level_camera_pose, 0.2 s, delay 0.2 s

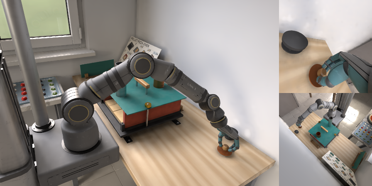R 385 569 597, 0 100 0, 86 0 -51, 24, tips 13 21 104, 17 58 105, 3 57 105. Base. Camera 601, 2 48 88, 100 -4 0
R596642399500600500586500449024t500500500i500500500m500500500 B500500500

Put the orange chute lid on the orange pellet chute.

R596642399500600500586500449002t500506500i500494500m500492500
